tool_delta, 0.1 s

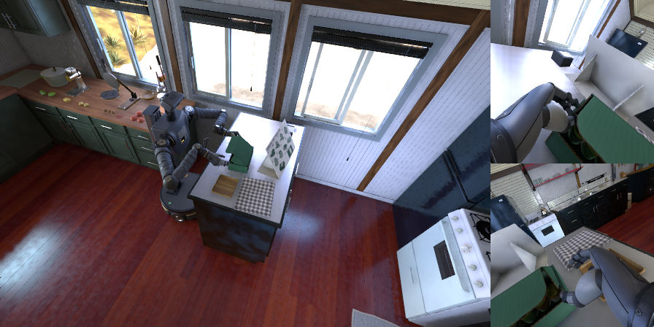R -94 1181 1133, 75 54 37, 46 -3 -89, 57, tips 15 11 124, 24 84 125, 6 83 125, -10 41 65, -21 39 60. L 11 1215 1383, 61 45 -65, -73 1 -68, 4, tips 14 -38 124, 29 -60 128, 5 -55 125, -10 -43 56, -22 -41 51. Base. Camera 1327, 3 73 68, 100 -4 0

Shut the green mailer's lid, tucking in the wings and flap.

R516505492509486490503t500498500i500501500m500501500r500499501l500500500 L496502504497498500496t503476489i492520493m500510495r500501500l500500500 B500500500
